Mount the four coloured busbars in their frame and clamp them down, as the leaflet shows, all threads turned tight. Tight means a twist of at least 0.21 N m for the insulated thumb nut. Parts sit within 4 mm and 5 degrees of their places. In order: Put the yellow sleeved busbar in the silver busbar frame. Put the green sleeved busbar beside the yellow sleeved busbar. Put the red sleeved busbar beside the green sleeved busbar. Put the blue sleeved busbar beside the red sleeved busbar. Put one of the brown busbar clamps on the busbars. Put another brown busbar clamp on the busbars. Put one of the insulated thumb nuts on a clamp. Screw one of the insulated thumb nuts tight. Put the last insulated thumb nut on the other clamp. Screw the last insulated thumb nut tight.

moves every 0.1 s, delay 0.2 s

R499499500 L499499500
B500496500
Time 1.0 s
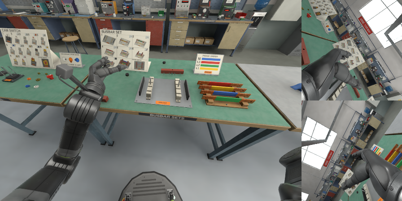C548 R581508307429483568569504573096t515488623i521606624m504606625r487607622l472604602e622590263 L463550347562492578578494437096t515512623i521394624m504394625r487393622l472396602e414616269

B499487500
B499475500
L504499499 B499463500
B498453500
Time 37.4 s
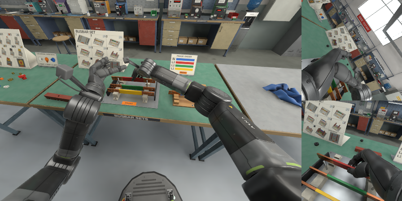C548 R472600390451586514508488599001t516539625i522555626m505555625r488553622l473552609e558571312 L464550347562492578578494437096t515512623i521394624m504394625r487393622l472396602e415616268

hold
hold
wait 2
R503497498
hold
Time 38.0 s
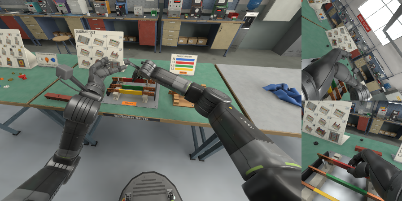C548 R473601390451586514508488599001t516539625i522555626m505555625r488553622l474551609e558572312 L464550347562492578578494437096t515512623i521394624m504394625r487393622l472396602e415616268

hold
hold
R501498499
R501500499499499501500
R502502499498498503500
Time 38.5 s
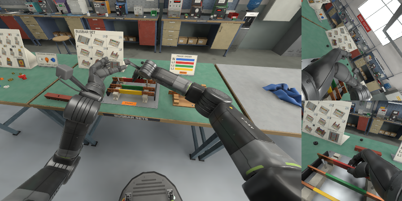C548 R473601390451586514508488599001t516539625i522555626m505555625r488553622l474551609e559572312 L464550347562492578578494437096t515512623i521394624m504394625r487393622l472396602e415616268

R503503499498498503500
R502503499
R501503499
R501503499
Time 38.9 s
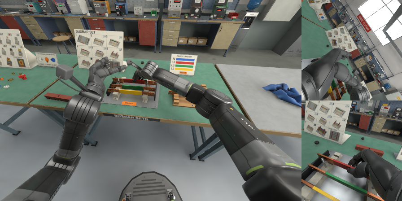C548 R473603390448585511506491599001t516539625i522555626m505555625r488553622l474551609e560573311 L464550347562492578578494437096t515512623i521394624m504394625r487393622l472396602e415616268

R501503498
R501503498
R501504499
R501504499
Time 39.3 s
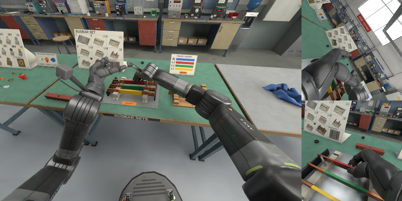C548 R473605390449585511506491599001t516539625i522555626m505555625r488553621l474551608e560574311 L464550347562492578578494437096t515512623i521394624m504394625r487393622l472396602e415616268

Ri497485494m500498499r500497499l501500500
R501498499500500501500
hold
Ri500486494
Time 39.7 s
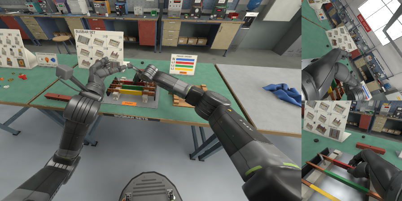C548 R473607390448585511505491599001t515539625i520555626m504555625r487553622l474552609e560575311 L464550347562492578578494437096t515512623i521394624m504394625r487393622l472396602e415616268

R502500499t502520492i500488495l499500500
Rt501509498i500495499m500499500r500499499l499500500
R501500499t500499500i499500500m500501500r500501500l500501500
Ri499501500r500501500l500501500
Rt500498500i499502500m500502500r500502500l501502500
Rt499498500i500502500m500503500r500503500l500503500
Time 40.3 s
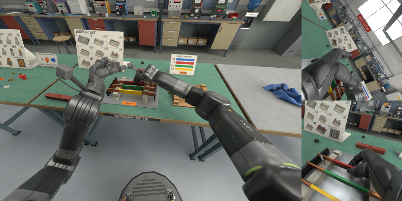C548 R473607390448585511506491599004t516538625i520557626m504556625r487554622l474553609e560575311 L464550347562492578578494437096t515512623i521394624m504394625r487393622l472396602e415616268

Rt499495499i500504499m500505500r500505500l500505500
Rt499493499i501506499m500507500r500509500l500507500
Rm500504500l499507500
Rt500497500i501503500m500502500l498508500
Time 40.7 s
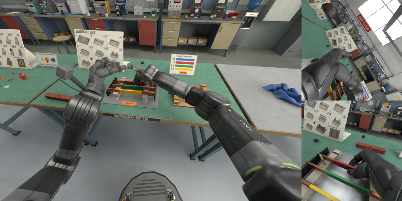C548 R473607390448585511506491599012t515533624i519560625m504561625r487559622l474558609e560575311 L464550347562492578578494437096t515512623i521394624m504394625r487393622l472396602e415616268

hold
Ri501500500
hold
hold
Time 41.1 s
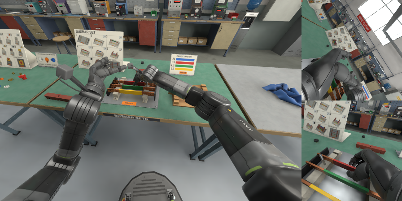C548 R473607390448585511506491599018t515530624i521563625m504563625r487564622l472566609e560575311 L464550347562492578578494437096t515512623i521394624m504394625r487393622l472396602e415616268

R501486499
R501471499e500490503
R504458498
R509456496
R525461493500500501500
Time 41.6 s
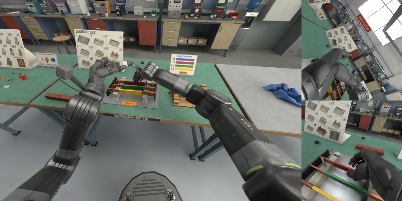C548 R474599390448585511506491599018t515530624i521563625m504563625r487564622l472566609e560571312 L464550347562492578578494437096t515512623i521394624m504394625r487393622l472396602e415616268

R540474489500501502500i500499500r500499500
R550487487500501502500
R553496486500501502500
R553500486500500502500
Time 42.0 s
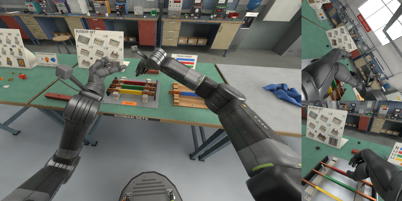C548 R486585387447584512507490599017t515530624i521563625m504563625r487564622l472566609e575567310 L464550347562492578578494437096t515512623i521394624m504394625r487393622l472396602e415616268

R553501486500500502500t500501500l500499500
R553500486500501503500
R553500485500501503500
R553500485500500502500
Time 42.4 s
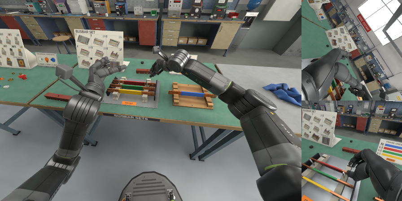C548 R508585381444582513508490599017t515531624i521562625m504563625r487563622l472565609e596570302 L464550347562492578578494437096t515512623i521394624m504394625r487393622l472396602e414616268

R552499486500500502500
R551500486500501502500
R552499486500501502500
R552499486500501502500
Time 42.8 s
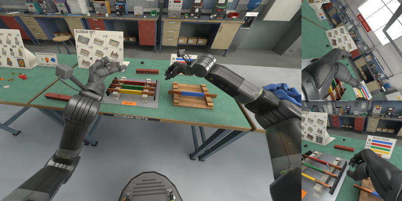C548 R530585375441580514510490599016t515531624i521562625m504563625r487563622l473565609e613570288 L464550347562492578578494437096t515512623i521394624m504394625r487393622l472396602e414616268

R552499486500501502500
R551502486500500502500
R548505487501500502500
R538515489500501502500
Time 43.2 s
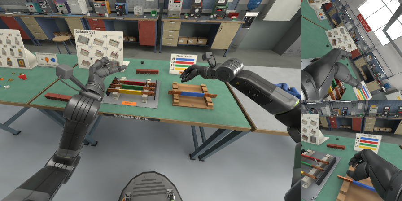C548 R553586369439578515512490599016t515531624i521562625m504563625r487563622l473565609e626567272 L463550347562492578578494437096t515512623i521394624m504394625r487393622l472396602e414616269

R525524492
R512525496
R503520499500500500500
R499510499
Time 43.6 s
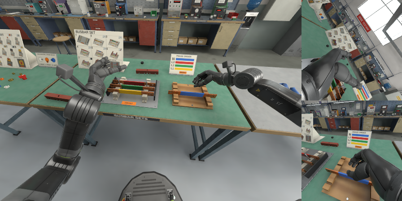C548 R568594366437576516513490599016t515531624i521562625m504563625r487563622l473565609e630566263 L463550347562492578578494437096t515512623i521394624m504394625r487393622l472396602e414616269

hold
R499499499
hold
hold
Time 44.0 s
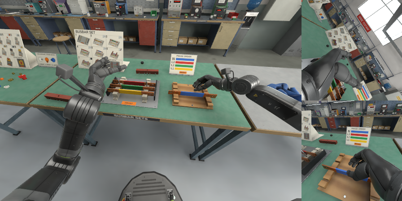C548 R568598365437576516513490599016t515531624i521562625m504563625r487563622l473565609e630567263 L463550347562492578578494437096t515512623i521394624m504394625r487393622l472396602e414616269

hold
hold
R498499500
hold
R498499499
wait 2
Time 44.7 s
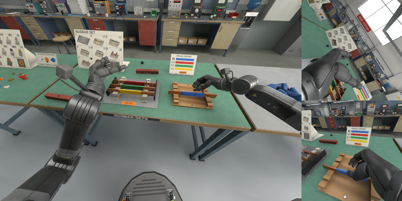C548 R567598366437576516513490599016t515531624i521562625m504563625r487563622l473565609e630567263 L463550347562492578578494437096t515512623i521394624m504394625r487393622l472396602e414616269

R500506499
R500515499501500500500
R499519499 L499499499
R499519499t500503500i500497500m500498500r500497500l500498500
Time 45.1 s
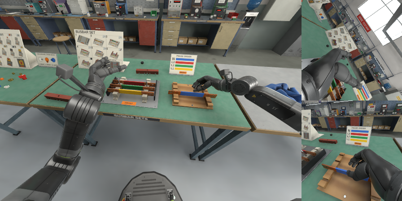C548 R568601366437576516513490599016t515531624i521562625m504563625r487563622l473565609e630568263 L463550347562492578578494437096t515512623i521394624m504394625r487393622l472396602e414616269

R499516499t500505500i500495500m500495500r500495500l500496500
R499511499t500505500i500495500r500495500
R499505499t500505500i500495500m500495500r500495500l500496500
Rt500505500i500495500m500495500r500495500l500496500
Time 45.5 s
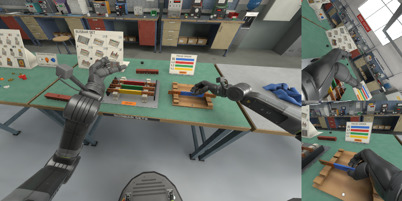C548 R568608365437576516513489599008t515535625i521558626m504559625r487559622l473562609e629570263 L463550347562492578578494437096t515512623i521394624m504394625r487393622l472396602e414616269

R499499499t500505500i500499500m500495500r500495500l500496500
Rt500501500m500495500r500495500l500496500
Rt501508497i499494498m500499499r501498499l500494500
Rt502516493i499489496m500497497r501497499
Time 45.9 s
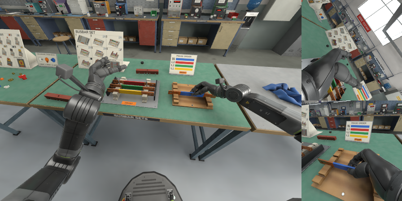C548 R568609366437576517513489599003t515538625i521557626m504555626r487554622l473557609e629570263 L463550347562492578578494437096t515512623i521394624m504394625r487393622l472396602e414616269

R499497498t502522490i499486495m500495496r501496498
R499485499t502521491i499488495r500497499l501499500
R499470499i499487495r500496498
R497452499
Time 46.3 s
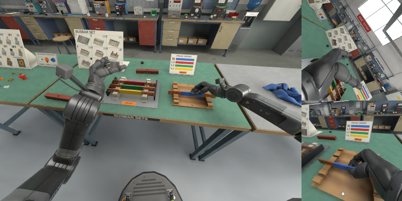C548 R568608365438576516513490599001t515540624i521556626m504555625r487554622l472554609e629570263 L463550347562492578578494437096t515512623i521394624m504394625r487393622l472396602e414616268

R493445500
R478453507
R462467514500499500500
R451483518
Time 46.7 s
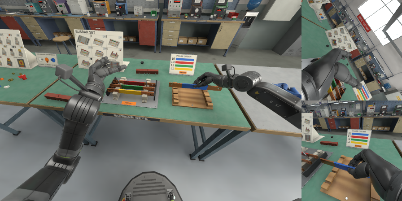C548 R564589367437576517513489599001t515540624i520556626m504555625r487553621l473553609e628567267 L463550347562492578578495437096t515512623i521394624m504394625r487393622l472396602e414616269

R448492519500499500500
R446497519
R447497519501499500500
R446497518
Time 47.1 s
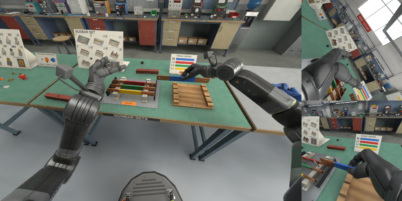C548 R542585375437576515511490599001t515540624i520556626m504555625r487553621l473553609e617571283 L463550347562492578578494437096t515512623i521394624m504394625r487393622l472396602e414616268

R447497518
R447497518501499500500
R447497519
R447497519t501520492r501499500
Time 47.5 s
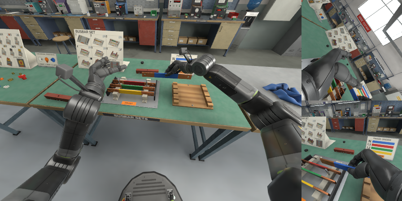C548 R520585384437576514510490599001t515540624i520556626m504555625r487553621l473553609e601573297 L464550347562492578578494437096t515512623i521394624m504394625r487393622l472396602e414616268

R447497518501500500500
R447497518501499500500
R447499519
R449501519
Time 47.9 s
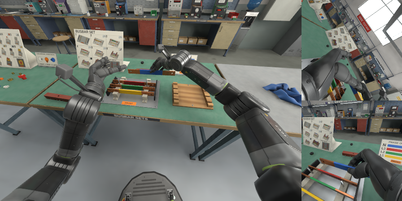C548 R497585392437576513508489599001t515540624i520556626m504555625r488553622l473553609e580571308 L464550347562492578578494437096t515512623i521394624m504394625r487393622l472396602e415616268

R452506517501500500500
R465518512
R479528507501500500500
R493528504
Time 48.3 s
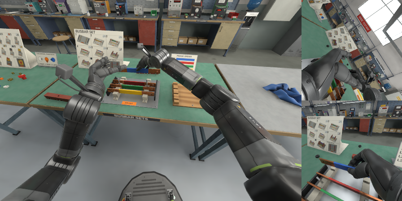C548 R477589400437576513507489599001t515540624i520556626m504555625r488553622l473553609e560569312 L464550347562492578578494437096t515512623i521394624m504394625r487393622l472396602e415616268

R500520501
R502510499
hold
hold
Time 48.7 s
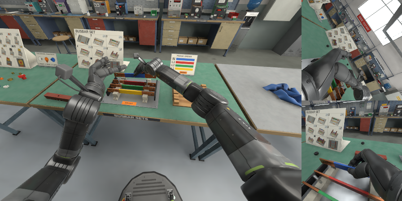C548 R474599401437576514508489599001t515539624i520556626m504555625r488553622l473553609e556573311 L464550347562492578578494437096t515512623i521394624m504394625r487393622l472396602e415616268

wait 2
Rm500496499r500497499
hold
R503497498
hold
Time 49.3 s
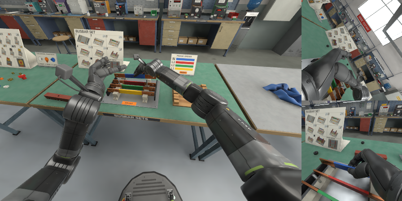C548 R474599401437576514508489599001t515539624i520556626m504555625r487553622l473553609e556573311 L464550347562492578578494437096t515512623i521394624m504394625r487393622l472396602e415616268

hold
hold
hold
R501499499501500501500
R501502499502500502500
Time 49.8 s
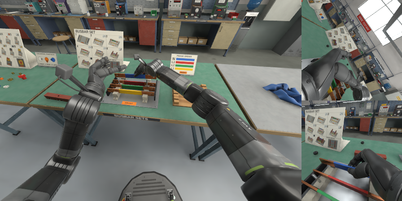C548 R475599401437576514508489599001t515539624i520556626m504555625r487553622l473553609e557573311 L464550347562492578578494437096t515512623i521394624m504394625r487393622l472396602e415616268

R502504498503500502500
R501503498
R501503498502500501500
R500503498
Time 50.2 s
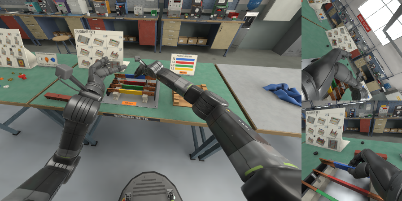C548 R475601401435575516508486599001t515539624i520556626m504555625r487553622l473553609e558576311 L464550347562492578578494437096t515512623i521394624m504394625r487393622l472396602e415616268

R501503499
R501502499
R501503498
R501504498
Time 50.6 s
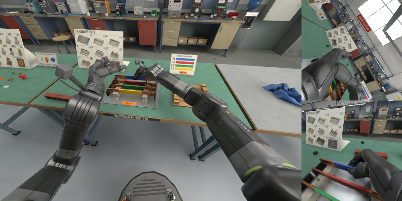C548 R475603401435574517508485599001t515539624i520556626m504555625r487553622l473553609e558577310 L464550347562492578578494437096t515512623i521394624m504394625r487393622l472396602e415616268

R501503499
R501502499
hold
hold
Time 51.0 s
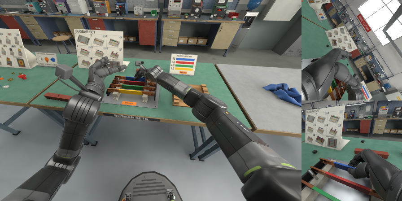C548 R475606401435574517508485599001t515539624i520556626m504554625r487553622l473553609e557578310 L464550347562492578578494437096t515512623i521394624m504394625r487393622l472396602e415616268

hold
R501500499t500512496i500492497m501498499r500499499
Rt500502500i500499500m500499500r500499500
Rt500499500i500501500m500501500r500501500l500501500
Rt500499500i500502500m499502500r500502500l500502500
Rt500498500i500502500m500503500r500503500l500503500
Rt500498500i500502500m500503500r500503500l500503500
Rt500493500i500506500m500507500r500509500l499510500
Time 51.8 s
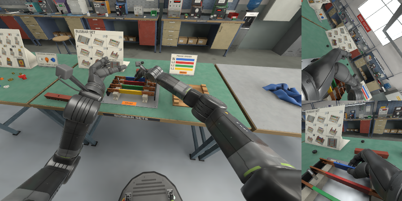C548 R475606401435574517508485599004t515537625i520558626m503556625r487554622l473554609e557578310 L464550347562492578578494437096t515512623i521394624m504394625r487393622l472396602e415616268

hold
Ri500504500m500504500l500507500
Rl500503500
Rl500502500
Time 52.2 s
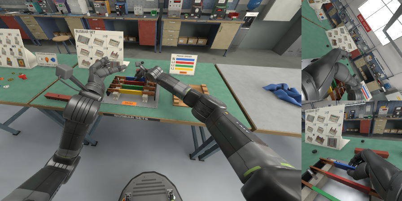C548 R475606401435574517508485599016t515531625i520563626m503563625r487562622l472563609e557578310 L464550347562492578578494437096t515512623i521394624m504394625r487393622l472396602e415616268

Ri501499499
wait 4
Li501500500r500505501
Lm501500500r500528499l501515506
Li502500500m502500500r501560478l505546502
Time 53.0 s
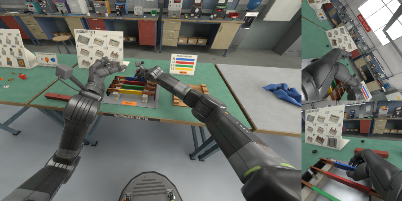C548 R475606401435574517508485599018t515530625i521563625m504563625r487563622l472566609e557578310 L464550347562492578578494437096t515512623i521394624m504394625r487394622l472396602e415616268

Lr502560452l507564478
Lr504536447l506548454
Ll503521458
Ll500500478
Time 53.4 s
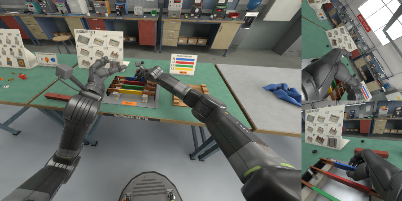C548 R475606401435574517508485599018t515530625i521563625m504563625r487563622l472566609e557578310 L464550347562492578578494437096t515512623i523394624m506394625r490460579l478460584e415616268

Ll500499493
R500494499 L497500499499500503500t500499500i501501500m500501500r500500499l500499497
R500483499 L489502500497499509500l501500498
R502470498 L482503501496499514500i500502501
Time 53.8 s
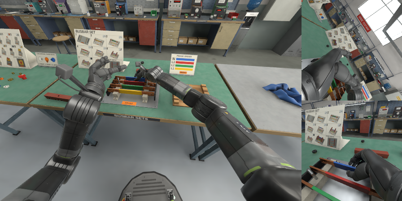C548 R475606401435574517508485599018t515530625i521563625m504563625r487563622l472566609e557578310 L463550347562494578578495437096t515512623i523395624m506394625r490460567l478461561e414616268

R505459497500501499500 L478504502495499516500t500498501m500502500
R510454494501502498500t500499500i500502500m500502500r500502500l500501500 L477506502494498517500t500497501i500503501m500503500e466479495
R520455489503503496500 L478506502494498518500
R531462484504504494500t500497500i500504500m500503500r500503500l500503500 L478505502494499518500t500497501i500503500m500503500
